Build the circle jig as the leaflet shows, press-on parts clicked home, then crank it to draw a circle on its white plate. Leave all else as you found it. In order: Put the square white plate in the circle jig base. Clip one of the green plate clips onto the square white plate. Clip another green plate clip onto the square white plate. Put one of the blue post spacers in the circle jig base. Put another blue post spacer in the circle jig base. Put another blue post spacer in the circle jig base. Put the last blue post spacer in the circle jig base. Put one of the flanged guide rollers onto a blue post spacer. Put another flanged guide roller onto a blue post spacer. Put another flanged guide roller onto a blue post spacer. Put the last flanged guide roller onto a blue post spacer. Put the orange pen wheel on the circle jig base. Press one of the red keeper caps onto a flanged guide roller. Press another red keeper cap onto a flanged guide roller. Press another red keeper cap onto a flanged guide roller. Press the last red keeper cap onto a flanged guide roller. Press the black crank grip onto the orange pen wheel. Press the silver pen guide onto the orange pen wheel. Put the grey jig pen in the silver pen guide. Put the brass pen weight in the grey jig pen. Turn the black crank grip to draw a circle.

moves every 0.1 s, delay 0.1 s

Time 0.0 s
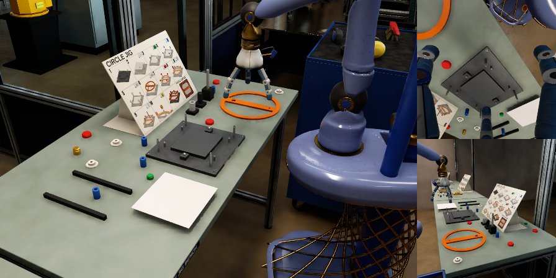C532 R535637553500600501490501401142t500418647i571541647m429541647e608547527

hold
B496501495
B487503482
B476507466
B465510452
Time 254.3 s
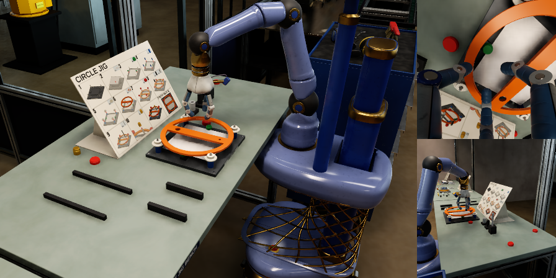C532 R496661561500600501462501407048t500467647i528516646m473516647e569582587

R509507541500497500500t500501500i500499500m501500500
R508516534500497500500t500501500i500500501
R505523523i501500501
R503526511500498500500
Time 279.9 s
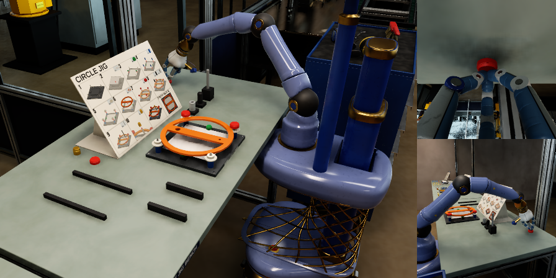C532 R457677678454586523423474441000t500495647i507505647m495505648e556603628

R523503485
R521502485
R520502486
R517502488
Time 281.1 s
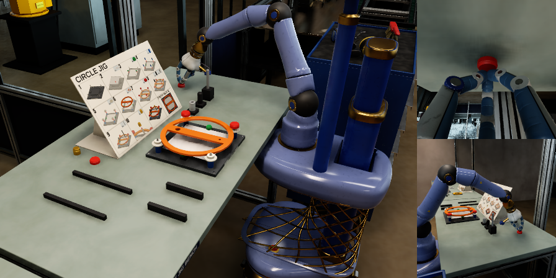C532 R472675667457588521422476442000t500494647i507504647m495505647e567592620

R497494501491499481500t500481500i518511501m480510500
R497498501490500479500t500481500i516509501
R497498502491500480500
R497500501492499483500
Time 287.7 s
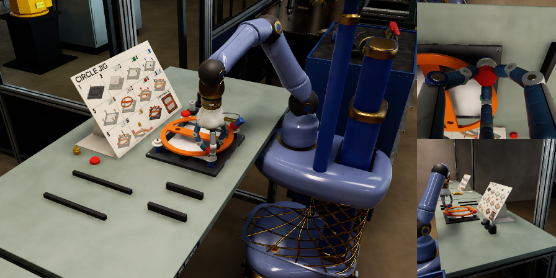C532 R503664505499600500418500442028t500477646i520510646m482511645e550591570

hold
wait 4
R499501500
R498502500
R499503500
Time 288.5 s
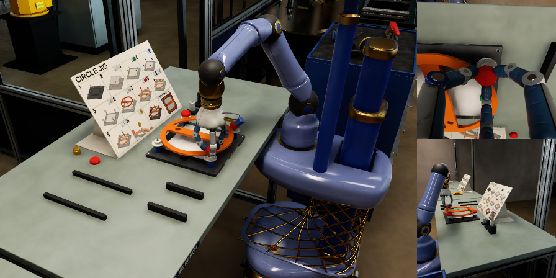C532 R503664505499600500418499442028t500477646i520510646m481511645e550591570

R500504500
R500505500i488494494m510493495
R500504500
R500502500
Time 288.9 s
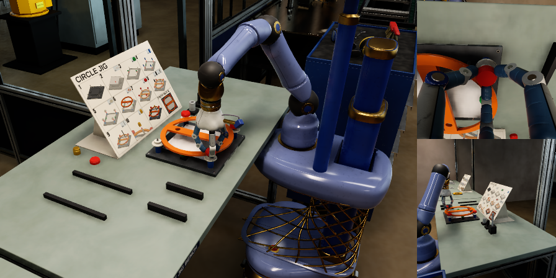C532 R503666505499600500418499442028t500477646i520510646m481511645e549591570

hold
hold
R500502501t500515493i483489491m518491492
R500504501t500517492i481488489m520490490
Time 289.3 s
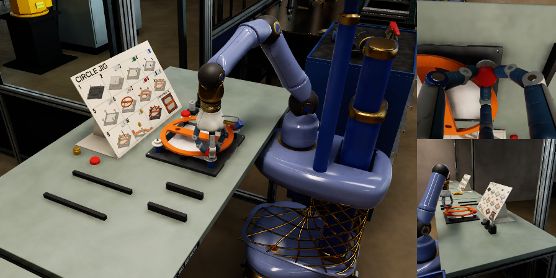C532 R503667505499600500418499442028t500477646i519511645m481510645e549591570

R499506500t500517492i480487489m521489489
R499507500
R499507500
hold
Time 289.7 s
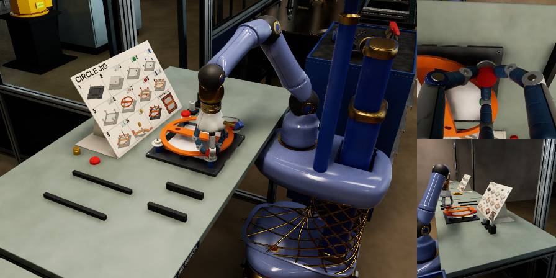C532 R503667505499600500418499442027t500478645i519510645m481510645e549592570

hold
R499503500t500513494i484490492m516492493
R499501500t500511496i487492494m512494495
R499500500t500509496i490493495m510495496
R500500500t500508497i491494496m509496497
R500500500t500507497i493495497m508497497
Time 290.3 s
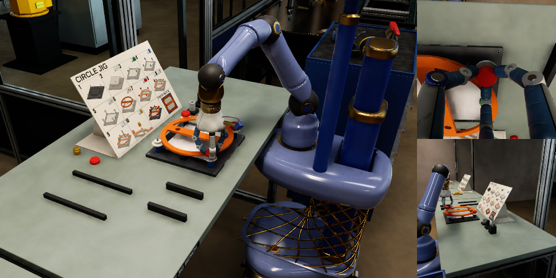C532 R503667505499600500418499442028t500477646i519510645m481510646e549592570

Rt500506498m507498498
Ri494496498m506498498
hold
Rt500504498i496497498m504499498
Rt500501499i498499499m502499499
Rt500499500i500500499m499500500
Rt500499500i501500500m499501500
Rt500498500i502501500m498501500
Rm499501500
R500498501
R500487501i501501500m498501500
R500476500m498502501
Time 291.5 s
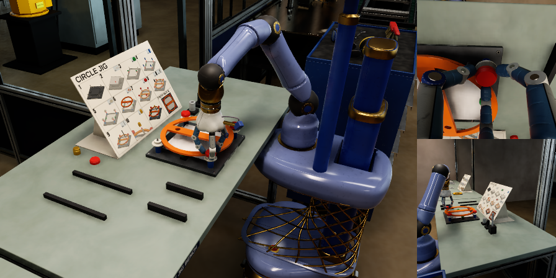C532 R502667505499600500418499442034t500474646i522512646m478511646e549591570

R500473500t500499501i501501501
R500477500i501501501
R500487500
R500496500
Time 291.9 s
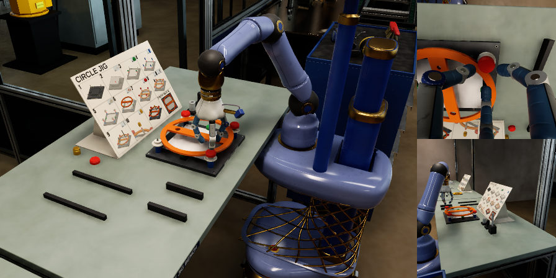C532 R502656505499600500418499442038t500473646i523513646m477513647e551590570

hold
R500500500
hold
B500502500
B500505500
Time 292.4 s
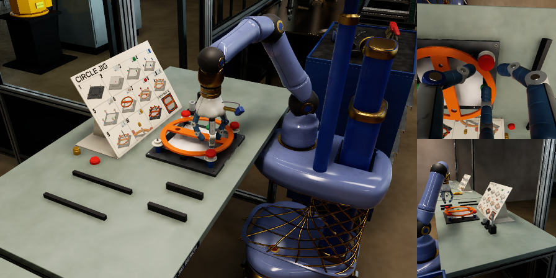C532 R502655505499600500418499442038t500473647i524513647m477513647e551590570

B500509500
B500514500
B500517500
B500520500
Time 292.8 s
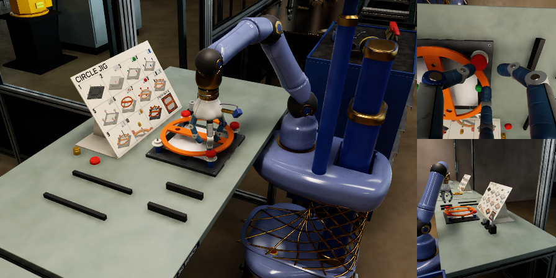C532 R500655500499600500418499442038t500473647i524513647m477513647e549590566

B500524500
B500528500
B500531500
B500534500
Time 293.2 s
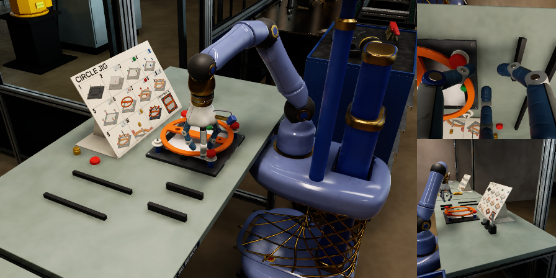C532 R495655490499600500418499442038t500473647i524513647m477513647e545590557

B500537500
B500540500
B500542500
B500544500
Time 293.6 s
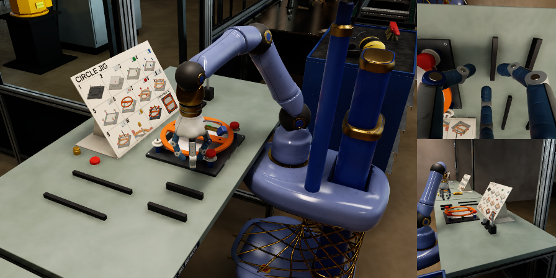C532 R488655475499600500418499442038t500473647i524513647m477513647e538590542

B500546500
B500548500
B500549500
B500549500
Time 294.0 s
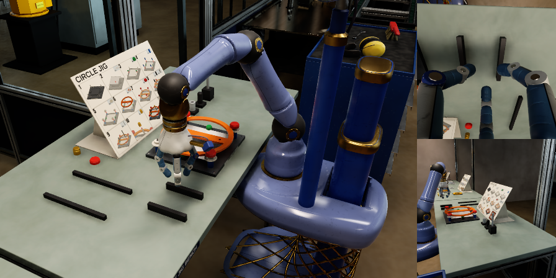C532 R479655456499600500418499442038t500473647i524513647m477513647e529590524

B500550500
B500551500
B500551500
B500551500
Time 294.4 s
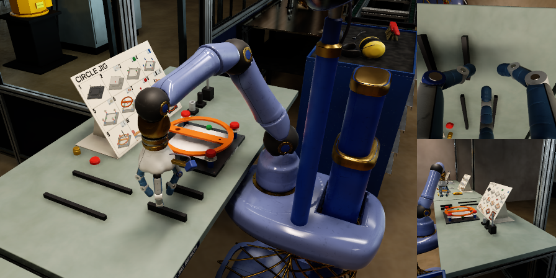C532 R469655436499600500418499442038t500473647i524513647m477513647e519590504

B500550499
B500549499
B500548500
B500547500
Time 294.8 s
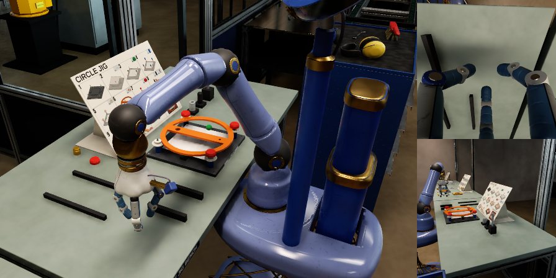C532 R459655417499600500418499442038t500473647i524513647m477513647e509590484

B500545500
B500544500
B500542500
B500539500
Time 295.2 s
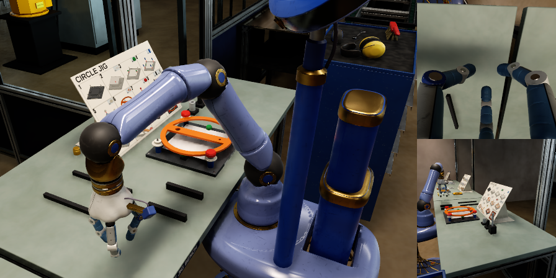C532 R450655399499600500418499442038t500473647i524513647m477513647e500590466

B500535500
B500533500
B500530500
B500527500
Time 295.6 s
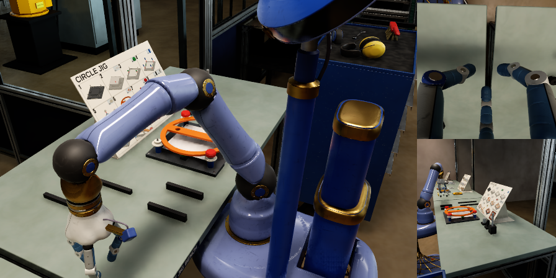C532 R443655385499600500418499442038t500473647i524513647m477513647e493590451

B500523500
B500520500
B500516500
B500512500
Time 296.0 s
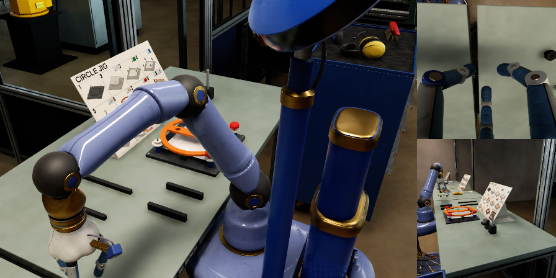C532 R439655376499600500418499442038t500473647i524513647m477513647e488590442

B500508500
B500504500
hold
hold
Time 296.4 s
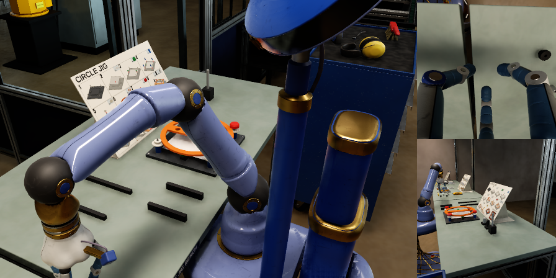C532 R438655373499600500418499442038t500473647i524513647m477513647e487590439

hold
R496499519505498498500t500503500i497499500m503499500
R491499538511495496500t500502499i498499499m503499499
R488499546513494495500t500505498i493496497m507496497
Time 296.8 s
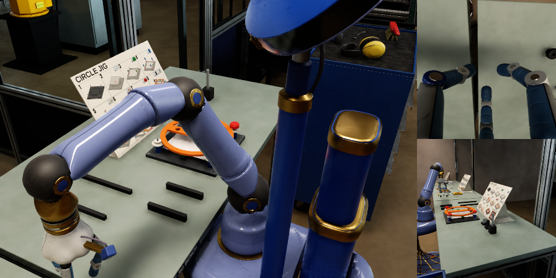C532 R437655379501600505420504441036t500474647i522513647m478513647e487590439

R488499548514494495500t500503500i497498500m503498500
R488498551514494494500t500502499i497498499m503498499
R488498552515494494500t500504499i495497498m505497498
R487499552515494494500t500499501i501501501m499500501
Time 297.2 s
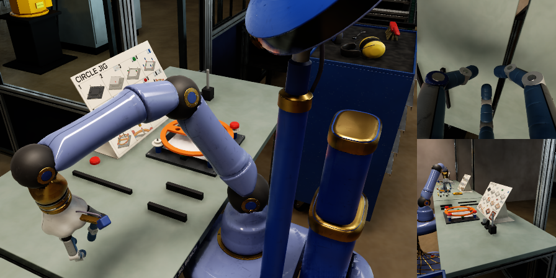C532 R433655398507597523426520436028t500477646i519511646m482511646e485591442

R488499552515494493500t500502500i498499500m502499500
R488499552515494492500t500499501i503502502m497502502
R488499552515494492500t500501500i499499500m502499500
R488499552515494492500t500499501i502501501m498501501
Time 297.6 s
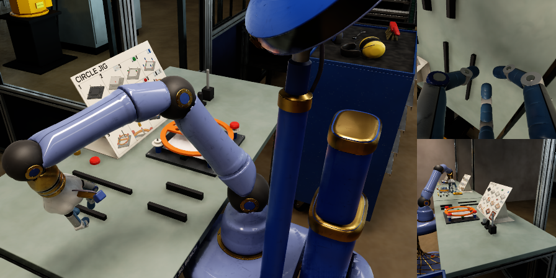C532 R427654425515588546436544437025t500479646i518510646m483510646e482592445

R488499552515495492500
R488499552515495492500
R487500553515495492500
R488500552514495491500e494505500
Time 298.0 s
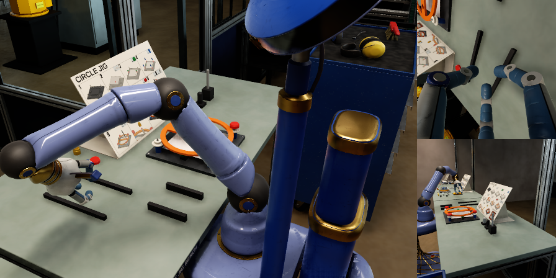C532 R422653448521574564448564444027t500478647i519511646m482510647e478595449

R488500552514495491500e494504498
R488499551514495491500e492506502
R488499553514496490500e491507501
R488499553514496490500e490509502
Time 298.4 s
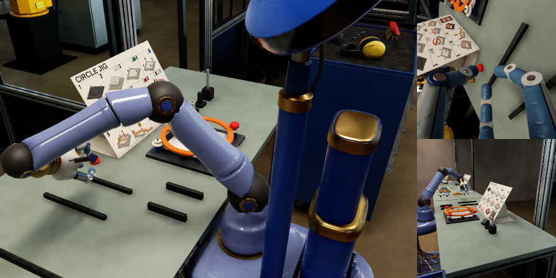C532 R417653472526556579462581455028t500478647i519511646m481511647e475597450

R488499552514496491500
R488500553514496490500
R487500553514497490500
R488500550513497490500
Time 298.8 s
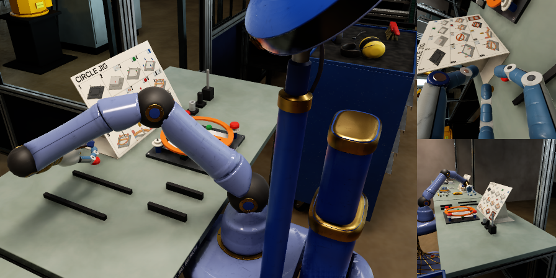C532 R413652492530537588476592469028t500478647i519511646m481511647e470602452

R489500547512497491500
R490500544512498492500
R492500538510498492500
R495499523506498495500
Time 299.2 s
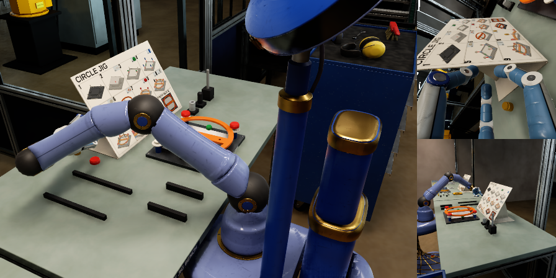C532 R408652515532515594491599487028t500478647i519511646m481511647e463609457

hold
hold
hold
R501501504500503500500
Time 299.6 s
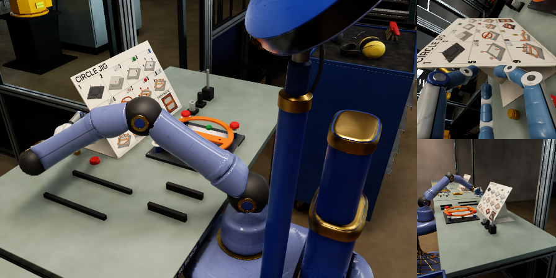C532 R407651519531511595495599491028t500478647i519511646m481511647e462611458

R503501508500506500500
R504501511500508500500
R505500511501507500500
R505501512501504500500e496505500
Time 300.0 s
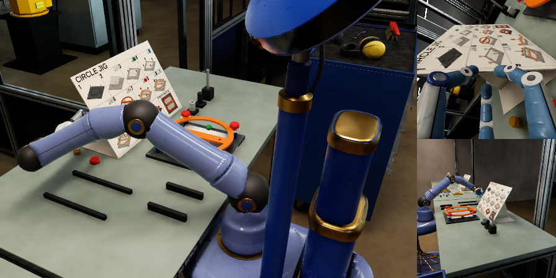C532 R409652522539511591494599491028t500478647i519511646m481511647e460614460

R506501513e500499500
R506501513
R506501512
R504501507
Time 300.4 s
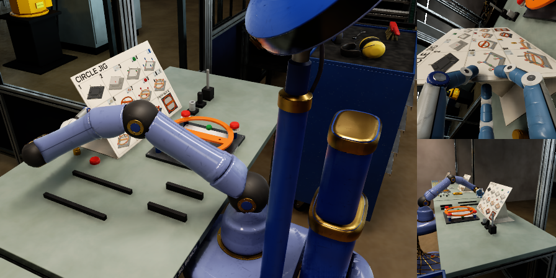C532 R412652528541510590494599492028t500478647i519511646m481511647e460615461

R501500502
hold
Rt500503500i498499500m502499500
Rt500505500i496498500m504498500
Rt500505500
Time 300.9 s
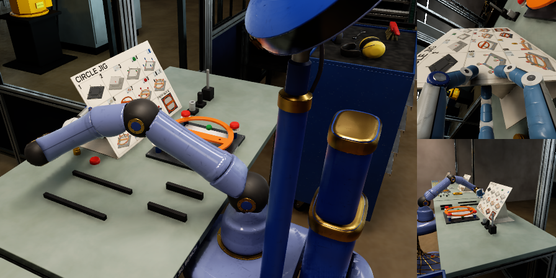C532 R412653529541510591493599492027t500478647i519511646m481511647e460614462

Rt500505500i496498500m504498500
Rt500505500i496498500m504497500
Rt500501500i496498500m504497500
Ri495497500m505497500
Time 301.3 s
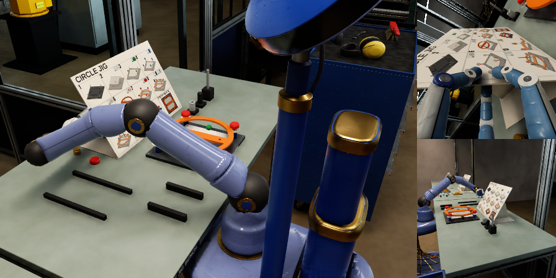C532 R412652529541510591493599492017t500484647i515509647m486508647e460614462

Ri495497500m505498500
Ri495497500m505498500
Ri494497500m505497500
Ri494497499m501499499
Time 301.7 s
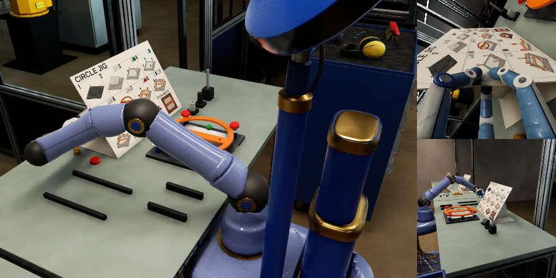C532 R412653529541510591493599492010t500484647i511506647m491505647e460614462

Ri493497499
Rt500504498i494498496m506497496
Rt500507497i491496494m511494494
Rt500509496i488495492m514492492
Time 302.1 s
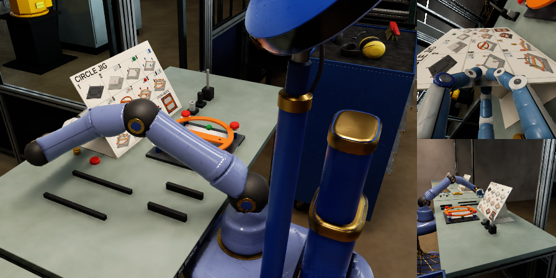C532 R412653529541510591493599492007t500484647i508503648m490505647e460614462

Ri489496493
Rm513493493
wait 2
Ri490498495
hold
R503499505
R505499510
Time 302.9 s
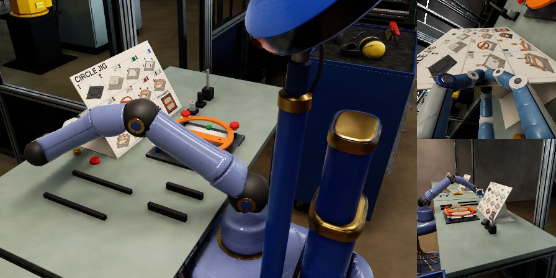C532 R412653529541510591493599492002t500489645i506501645m492504647e460614462

R507500513
R508500515
R509499518
R509499520
